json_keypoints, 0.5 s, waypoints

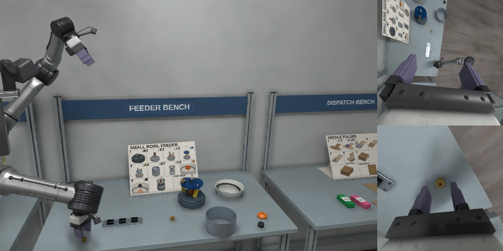R 369 -107 50, 0 0 -100, -71 -71 0, 44. L 470 45 803, 50 -32 -80, -27 -94 20, 94. Base. Camera 292 -1358 922, 41 86 -29, 90 -43 2
{"right": {"points": [368.8, -106.9, 170.4, 391.1, -84.0, 50.4, 346.0, -129.2, 50.4]}, "left": {"points": [409.2, 83.3, 899.6, 454.3, -8.4, 814.6, 485.0, 98.9, 791.6]}, "base": [0.0, 0.0, 0.000]}

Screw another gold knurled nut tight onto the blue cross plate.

{"right": {"points": [369.1, -106.9, 139.3, 391.3, -84.0, 19.3, 346.3, -129.4, 19.4]}}
